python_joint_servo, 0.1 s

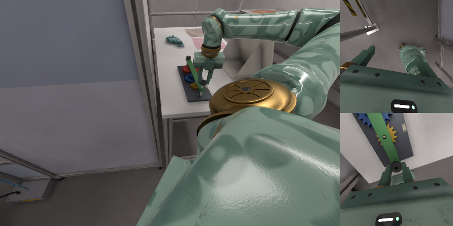R joints 79 125 -72 119 -110 100 -151, 235 -569 956, -1 -1 -100, -90 -43 1, 28. L joints 2 132 0 119 145 -73 44, 409 389 998, 1 0 -100, 0 -100 0, 110. Torso joints 246. Base. Head -62 48. Camera 143 -70 1279, 31 -59 -74, -88 -47 0
right.servo_j([1.371, 2.181, -1.249, 2.068, -1.926, 1.750, -2.637])
right.gripper.move(0.028)
left.servo_j([0.038, 2.300, 0.005, 2.069, 2.523, -1.281, 0.774])
left.gripper.move(0.110)
torso.move(0.246)
base.move(0.000, 0.000, 0.000)
head.move(-1.083, 0.838)

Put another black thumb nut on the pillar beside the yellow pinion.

right.servo_j([1.373, 2.181, -1.257, 2.073, -1.928, 1.742, -2.630])
right.gripper.move(0.015)
